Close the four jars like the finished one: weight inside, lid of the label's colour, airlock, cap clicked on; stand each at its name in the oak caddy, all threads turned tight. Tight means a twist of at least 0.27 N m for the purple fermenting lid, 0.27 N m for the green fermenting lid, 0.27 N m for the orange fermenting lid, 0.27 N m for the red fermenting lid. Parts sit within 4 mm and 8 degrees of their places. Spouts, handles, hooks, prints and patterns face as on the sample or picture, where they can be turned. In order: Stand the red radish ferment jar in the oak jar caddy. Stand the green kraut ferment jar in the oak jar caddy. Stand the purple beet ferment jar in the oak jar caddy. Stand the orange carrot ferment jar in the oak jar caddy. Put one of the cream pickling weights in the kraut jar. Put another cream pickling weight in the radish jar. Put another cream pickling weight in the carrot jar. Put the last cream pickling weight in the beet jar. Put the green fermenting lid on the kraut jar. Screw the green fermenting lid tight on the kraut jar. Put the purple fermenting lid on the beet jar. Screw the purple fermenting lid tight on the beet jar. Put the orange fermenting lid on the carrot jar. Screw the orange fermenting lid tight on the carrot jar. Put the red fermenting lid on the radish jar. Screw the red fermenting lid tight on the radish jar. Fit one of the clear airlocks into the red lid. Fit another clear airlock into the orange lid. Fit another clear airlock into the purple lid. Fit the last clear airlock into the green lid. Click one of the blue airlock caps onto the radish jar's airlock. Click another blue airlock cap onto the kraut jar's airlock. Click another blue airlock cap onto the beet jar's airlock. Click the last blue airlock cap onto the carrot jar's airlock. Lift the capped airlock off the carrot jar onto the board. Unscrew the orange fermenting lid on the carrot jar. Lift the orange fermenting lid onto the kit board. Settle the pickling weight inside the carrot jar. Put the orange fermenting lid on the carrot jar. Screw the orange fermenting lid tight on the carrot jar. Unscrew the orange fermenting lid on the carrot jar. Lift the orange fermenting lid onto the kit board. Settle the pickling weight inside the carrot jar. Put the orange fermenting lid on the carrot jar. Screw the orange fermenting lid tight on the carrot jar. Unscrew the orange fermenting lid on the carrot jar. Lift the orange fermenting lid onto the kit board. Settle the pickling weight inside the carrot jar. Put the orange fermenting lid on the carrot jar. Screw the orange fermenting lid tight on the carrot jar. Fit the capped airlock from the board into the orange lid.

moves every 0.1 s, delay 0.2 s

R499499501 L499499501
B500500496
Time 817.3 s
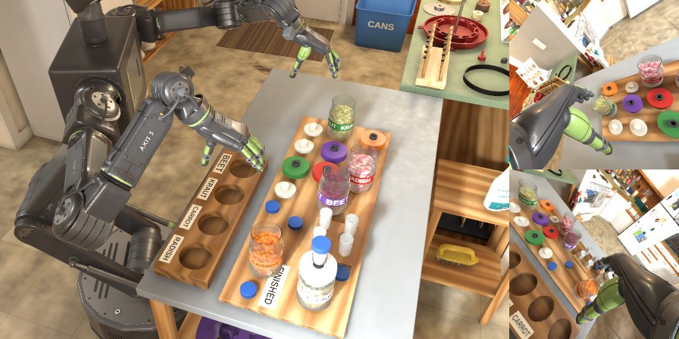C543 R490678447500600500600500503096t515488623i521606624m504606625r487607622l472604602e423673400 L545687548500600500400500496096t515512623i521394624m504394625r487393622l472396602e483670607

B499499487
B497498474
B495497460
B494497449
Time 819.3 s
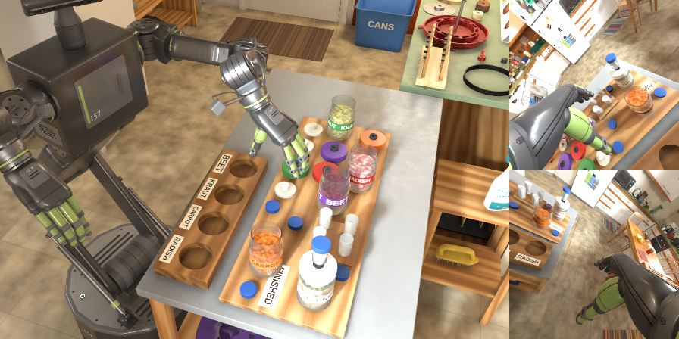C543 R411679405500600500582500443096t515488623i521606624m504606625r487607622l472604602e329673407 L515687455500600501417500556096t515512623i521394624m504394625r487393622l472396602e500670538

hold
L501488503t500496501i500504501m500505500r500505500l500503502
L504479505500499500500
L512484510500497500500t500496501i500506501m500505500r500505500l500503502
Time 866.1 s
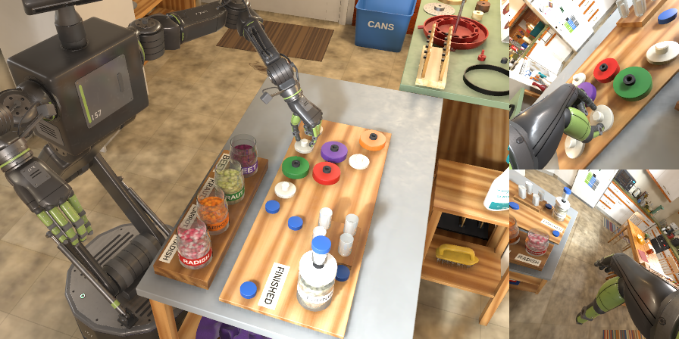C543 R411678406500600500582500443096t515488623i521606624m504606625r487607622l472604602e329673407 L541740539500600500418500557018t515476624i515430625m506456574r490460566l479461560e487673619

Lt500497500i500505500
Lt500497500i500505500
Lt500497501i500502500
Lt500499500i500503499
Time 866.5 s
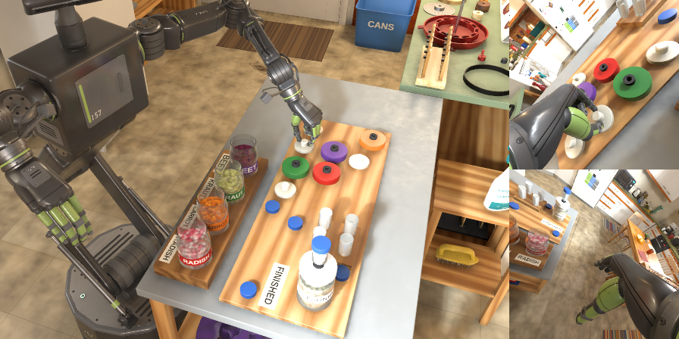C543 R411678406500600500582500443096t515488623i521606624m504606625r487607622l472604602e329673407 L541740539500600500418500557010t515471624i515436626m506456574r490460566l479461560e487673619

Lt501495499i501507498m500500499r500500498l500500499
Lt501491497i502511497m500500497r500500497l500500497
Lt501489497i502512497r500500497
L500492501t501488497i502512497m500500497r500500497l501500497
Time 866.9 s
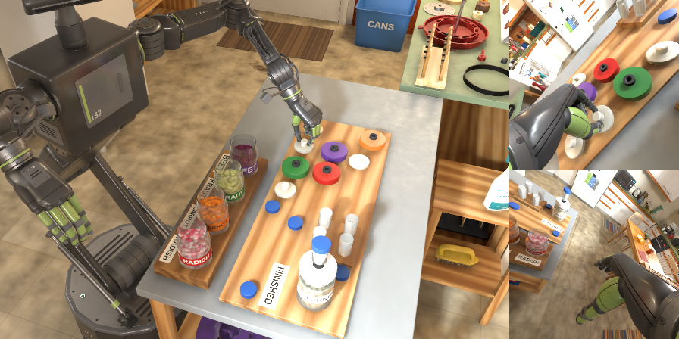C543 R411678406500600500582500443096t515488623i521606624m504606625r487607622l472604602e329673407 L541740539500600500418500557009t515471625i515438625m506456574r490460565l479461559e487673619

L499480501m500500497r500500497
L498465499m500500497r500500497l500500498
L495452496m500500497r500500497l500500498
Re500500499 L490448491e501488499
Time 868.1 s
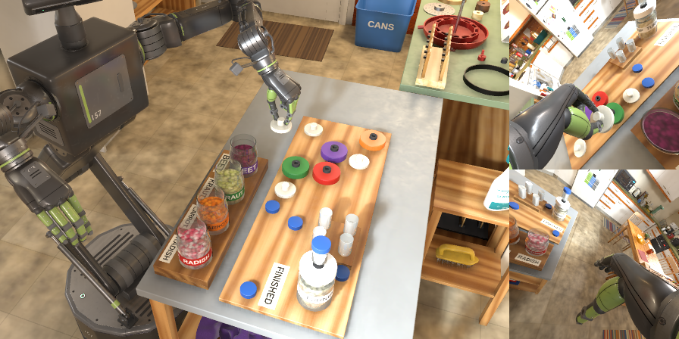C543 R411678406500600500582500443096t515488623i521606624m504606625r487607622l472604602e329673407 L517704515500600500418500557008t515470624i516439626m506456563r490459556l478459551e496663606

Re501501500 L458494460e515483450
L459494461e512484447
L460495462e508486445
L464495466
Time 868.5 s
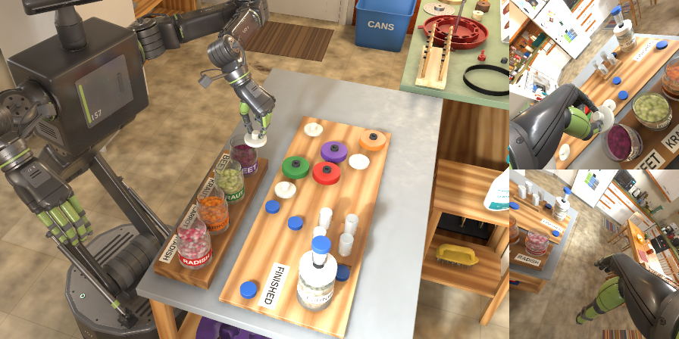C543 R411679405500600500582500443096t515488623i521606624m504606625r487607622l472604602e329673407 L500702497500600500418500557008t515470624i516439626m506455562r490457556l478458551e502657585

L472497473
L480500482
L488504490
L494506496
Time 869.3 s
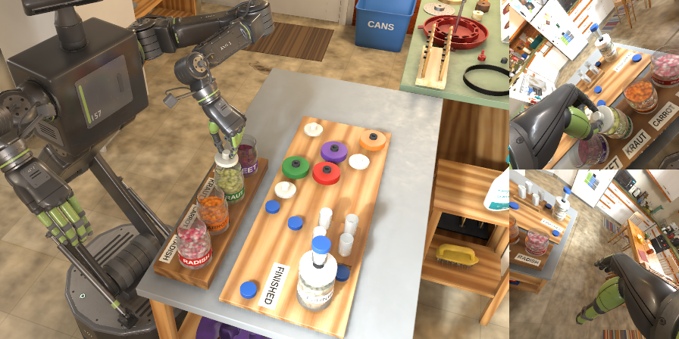C543 R411678405500600500582500443096t515488623i521606624m504606625r487607622l472604602e329673407 L486704483500600500418500557008t515470624i516439626m506455562r490457556l478458551e504654564

L500501502
hold
hold
hold
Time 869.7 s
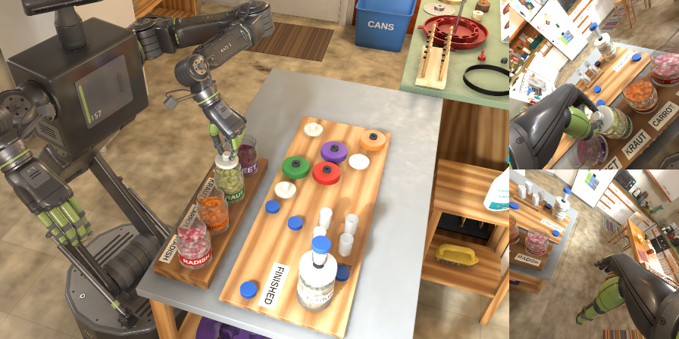C543 R411679405500600500582500443096t515488623i521606624m504606625r487607622l472604602e329673407 L486705483500600500418500557008t515470624i516439626m506455562r490457556l478458551e504655564

hold
hold
L500499502
hold
hold
L500499502
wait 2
L501503501499500498500
L501509501498500497500
L500515501498500498500
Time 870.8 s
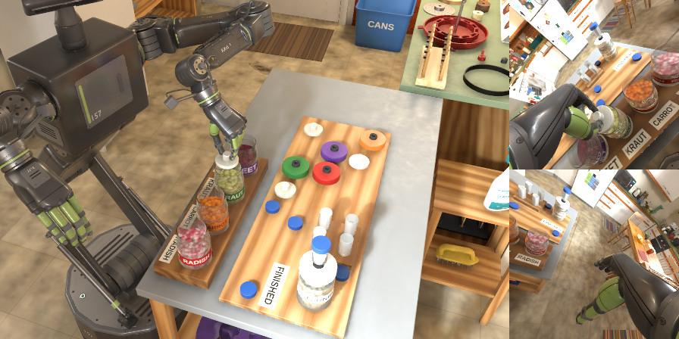C543 R411678405500600500582500443096t515488623i521606624m504606625r487607622l472604602e329673407 L486705484500600499418501557008t515470624i516439626m506455562r490457556l478458551e504655565

L500518501
L500516501e501508498
L500513502e501505500
L500510502e500503499
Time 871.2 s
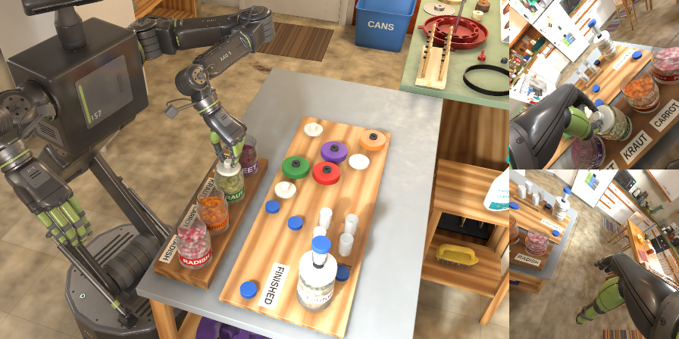C543 R411679405500600500582500443096t515488623i521606624m504606625r487607622l472604602e329673407 L486712483503600498418503557008t515470624i516438626m506455562r490457556l478458551e505659565

L500508501
L499508501
L500508501
L500505501
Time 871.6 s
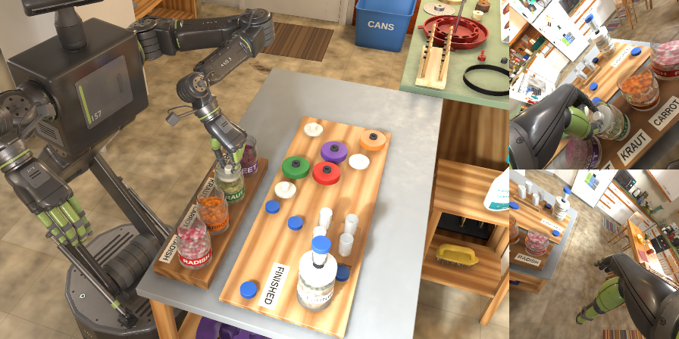C543 R411679405500600500582500443096t515488623i521606624m504606625r487607622l472604602e330674407 L487717483503600498418504557008t515470624i516438626m506455562r490457556l478458551e505661564

hold
L499499502t502489497i501512496
hold
Lt502492498i501509497
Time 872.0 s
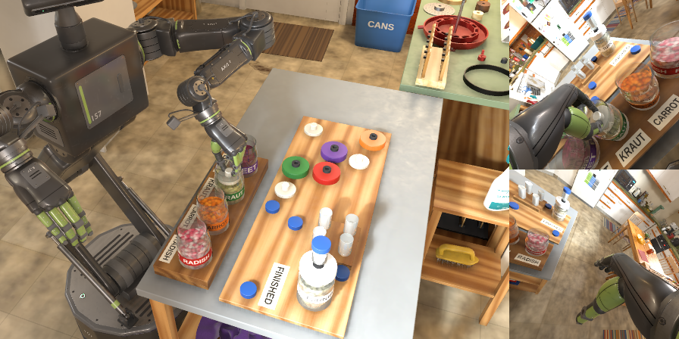C543 R411679405500600500582500443096t515488623i521606624m504606625r487607622l472604602e330674407 L487719483503600498418504557008t515470624i516438626m506455562r490457556l478458551e505662564

L500498501t500497499i501503499
L500497501t500501500i501499500
L500496501t499503500i500497500
L500496502t500503500i500497500
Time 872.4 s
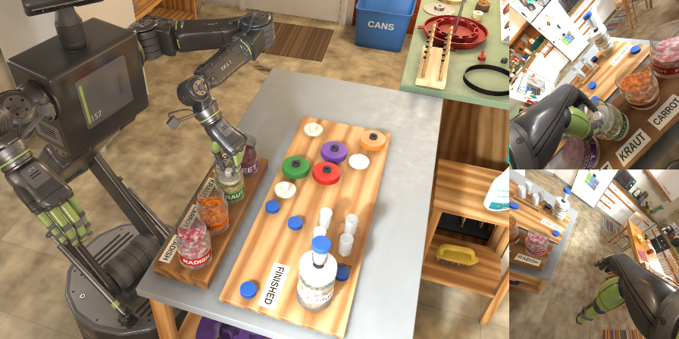C543 R411678405500600500582500443096t515488623i521606624m504606625r487607622l472604602e330674407 L487719483503600498418503557009t516471624i516437626m506455562r490457556l478458551e505662564

L500494502t500502500
L500491502t500499500
L500483501i500498500m500501503r500502502l500501502
L502477502t500499500m500502507r500501504l500501503
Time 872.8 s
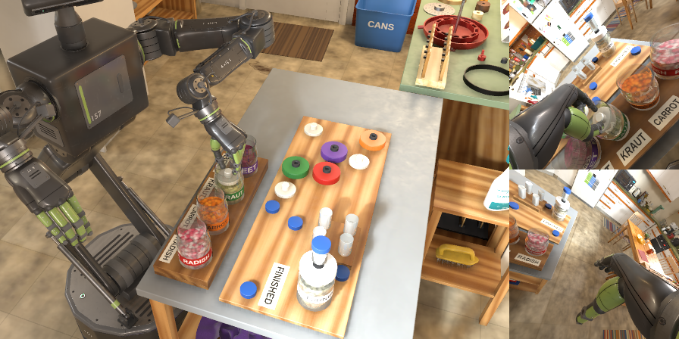C543 R411679405500600500582500443096t515488623i521606624m504606625r487607622l472604602e330674407 L487717483503600498418504557014t515473624i516434626m506455562r490457556l478458551e505661564

L510479506m500501508r500503504l501502506
L521486510500501500500i499500499m500502505r500501506l500500504
L532496514500502500500m500501503r500501503l500500502
L542503517500502500500i499501500m500500502r500500502l500500502e499505537
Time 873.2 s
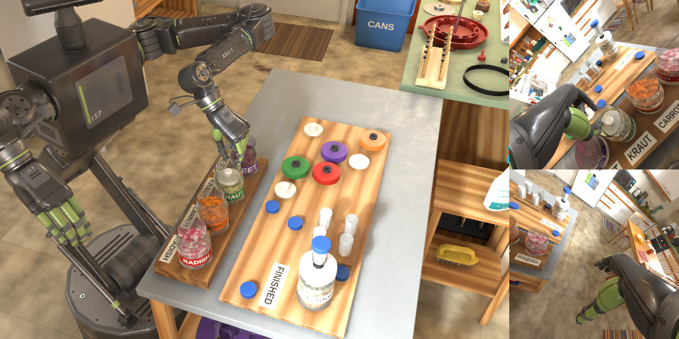C543 R411679405500600500582500443096t515488623i521606624m504606625r487607622l472604602e330674407 L490709485503600498418504557012t515472624i516433626m506457570r490459560l478460555e504658567

L549507520500503501500m500500502r500500502
L554507522500503501500
L556508524500503500500m500499502r500500502l501500501
L556507523500503500500r500500502l501500501
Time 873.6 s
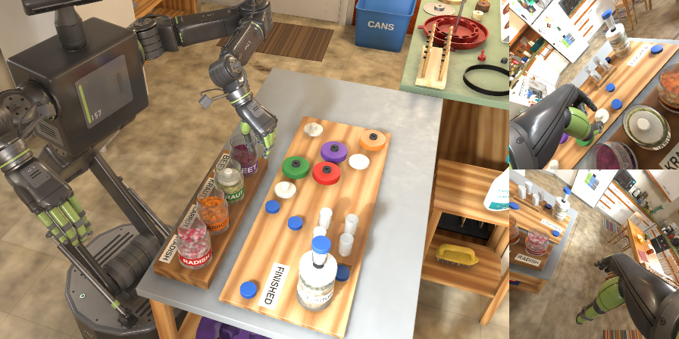C543 R411678405500600500582500443096t515488623i521606624m504606625r487607622l472604602e329673407 L508711492502600498420503560012t515472624i515433626m507458572r490460564l478460558e504660581

L555507523501503500500e494504521
Re501501500 L556507523501503500500l500501501
L556507523500503500500
L556507523500503500500
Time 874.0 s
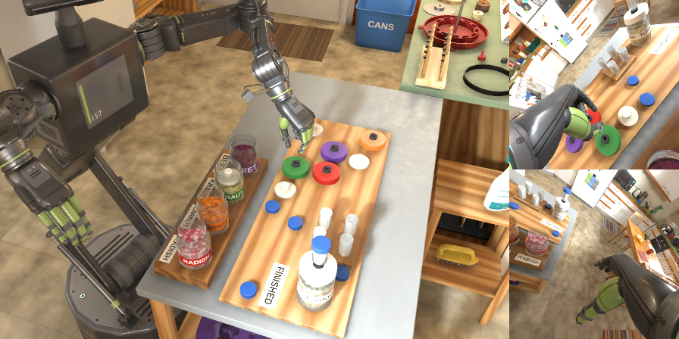C543 R411679406500600500582500443096t515488623i521606624m504606625r487607622l472604602e329674407 L533714502501600499423501564012t515472624i515433626m507457574r490460566l479460559e501664593

L555508523500503500500
L555507522500503499500
L552507521500503499500
L549507520500503500500
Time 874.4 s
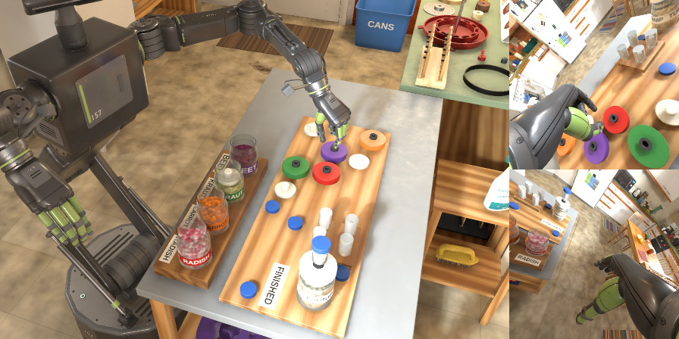C543 R411678406500600500582500443096t515488623i521606624m504606625r487607622l472604602e329673407 L557718512500600499426500567012t515472624i515433626m507457574r490460566l478461559e501666595

L541513516
L532520513501501499500
L519522509501501499500
L509519504
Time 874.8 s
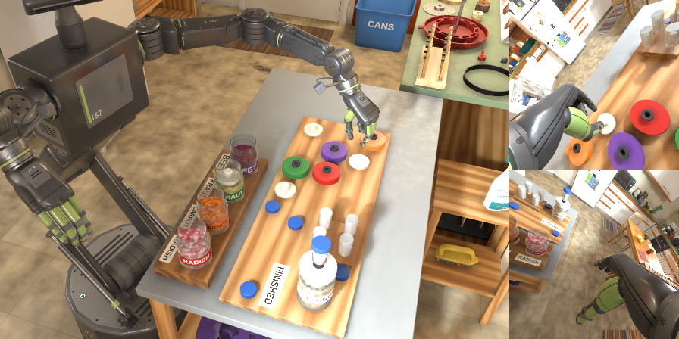C543 R411678406500600500582500443096t515488623i521606624m504606625r487607622l472604602e329673407 L577723519499600499428500569012t515472624i515433626m507457574r490460566l478461559e503671587

L502512502
L499506501
hold
hold
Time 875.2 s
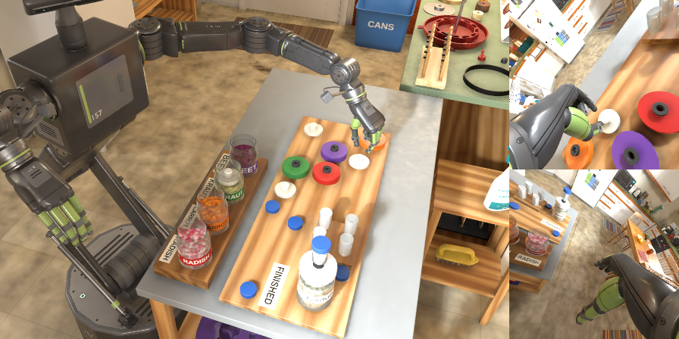C543 R411678406500600500582500443096t515488623i521606624m504606625r487607622l472604602e329673407 L581731521500600500429500570012t515472624i515433626m507457574r490460566l478461559e504675583

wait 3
L499499500
hold
L499499500
hold
hold
L498508501t499504501i500497500
L498518501
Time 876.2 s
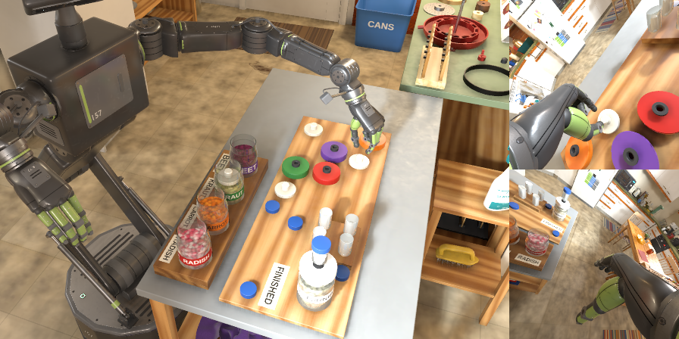C543 R411678406500600500582500443096t515488623i521606624m504606625r487607622l472604602e329673407 L581731521500600500428500570012t515472624i515433626m507457574r490460566l478461559e504675583

L499520501t500503500
L500515500
L499508501e501501498
Re500500500 L499502501
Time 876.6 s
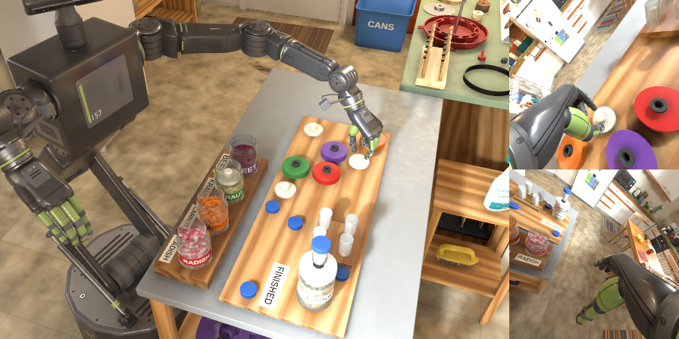C543 R411678406500600500582500443096t515488623i521606624m504606625r487607622l472604602e329673407 L580738521500600500429500570017t515476625i515431626m507457574r490460566l478461559e504679582

hold
hold
Lt500495500i500506500
hold
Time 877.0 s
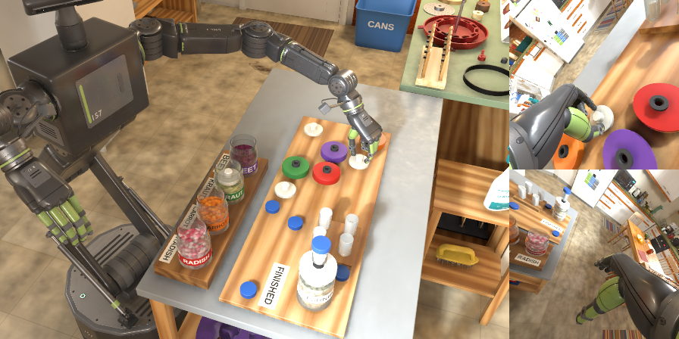C543 R411678406500600500582500443096t515488623i521606624m504606625r487607622l472604602e329673407 L580739521500600500429500570017t515476624i515431626m507457574r490460566l478461559e504678582

Lt500495500i501507500
Lt500496500i501505500
Lt500501500i500502499
Lt500496499i500506498
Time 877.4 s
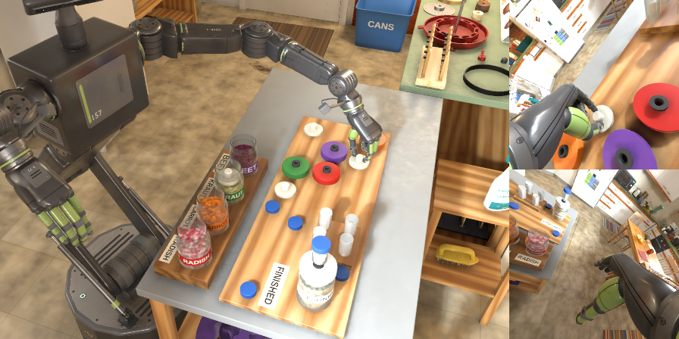C543 R411678406500600500582500443096t515488623i521606624m504606625r487607622l472604602e329673407 L580740521500600500429500570010t515472624i515436626m507457574r490460566l478461559e504678582

Lt500492498i501510497m500500497r500500497l501499498
Lt501488497i502511497
L499496500m500500497r500500497l501499497
L498485500t501487497i502511497m500500497r500500497
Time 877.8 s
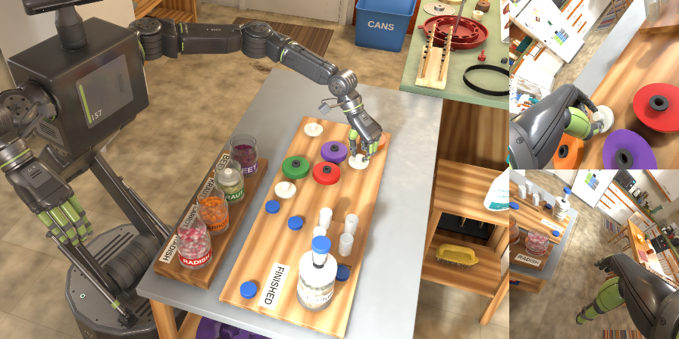C543 R411678406500600500582500443096t515488623i521606624m504606625r487607622l472604602e329673407 L580740521500600500429500570009t515471624i515439625m507456573r490460565l479461559e504678582

L497471499t501488497m500500497r500500497l500500498
L491458495m500500497r500500497l500500498
L482451488
L471455479m500500497r500499497l500499498
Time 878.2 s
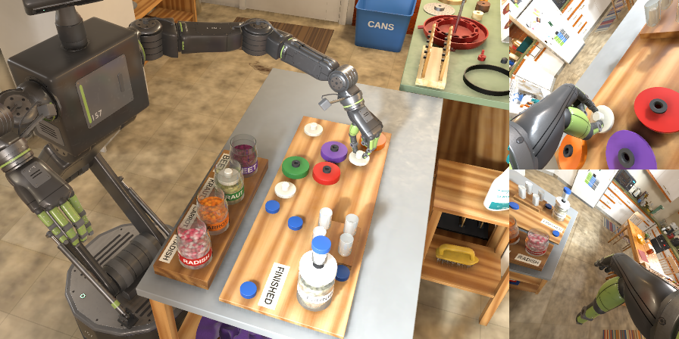C543 R411678406500600500582500443096t515488623i521606624m504606625r487607622l472604602e329673407 L580732520500600500428500570008t515470624i516439626m507456569r490460561l479460555e504674584

L461467471e499481504
L455479466m500500497r500499498l500499498e499485501
L453488465e500489497
L452492464m500499498r499499499l500499498e501491492
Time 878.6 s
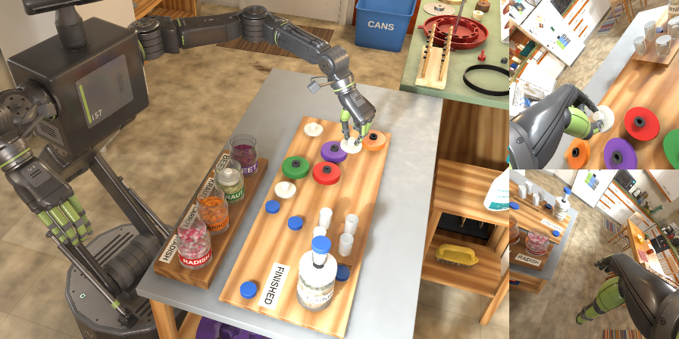C543 R411678406500600500582500443096t515488623i521606624m504606625r487607622l472604602e329673407 L569716512500600500429500570008t515470624i516439626m507456566r490459558l478459553e503667587

L452491464e502491487
L451492464e503492481
L452492464r500499499e503492477
L452492463e502491475
